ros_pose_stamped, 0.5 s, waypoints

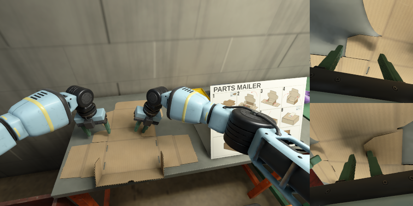R 617 -20 30, 2 40 -92, -6 -91 -40, 27. L 629 167 38, 0 -7 -100, -5 -100 7, 80. Base. Head -10 40. Camera 183 -15 552, 76 -13 -64, -17 -98 0
right_pose: {position: {x: 0.6172, y: -0.0200, z: 0.0300}, orientation: {x: -0.978, y: 0.031, z: -0.006, w: 0.205}}
right_gripper: {position: 0.0273}
left_pose: {position: {x: 0.6286, y: 0.1666, z: 0.0378}, orientation: {x: 0.999, y: -0.027, z: 0.001, w: 0.036}}
left_gripper: {position: 0.0797}
base: {forward: 0.0000, left: 0.0000, turn_left: 0.000}
head: {pan: -0.175, tilt: 0.698}

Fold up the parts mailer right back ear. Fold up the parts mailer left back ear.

right_pose: {position: {x: 0.6173, y: -0.0251, z: 0.0311}, orientation: {x: -0.978, y: 0.027, z: -0.005, w: 0.205}}
right_gripper: {position: 0.0281}
left_pose: {position: {x: 0.6282, y: 0.1677, z: 0.0259}, orientation: {x: 0.999, y: -0.027, z: 0.001, w: 0.036}}
head: {pan: -0.172, tilt: 0.698}
